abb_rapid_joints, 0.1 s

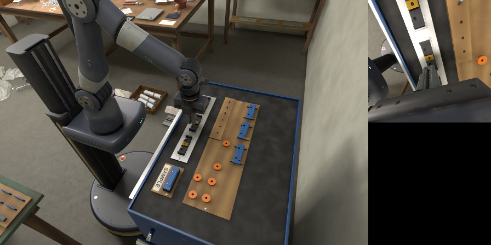R joints -8 24 98 0 58 98, 450 56 49, 0 0 -100, 100 1 0, 4. Torso joints 541. Base. Camera 679 -470 678, -30 60 -74, 92 38 -7
MoveAbsJ [-8.1,24.5,97.5,0.1,57.9,97.7], vmax, fine, tool0;
g_MoveTo 4.3;
Set_torso [541.0];
Set_base [0.0,0.0,0.0];

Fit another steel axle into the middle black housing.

MoveAbsJ [-8.1,24.7,97.6,0.1,57.6,97.8], vmax, fine, tool0;
g_MoveTo 0.3;
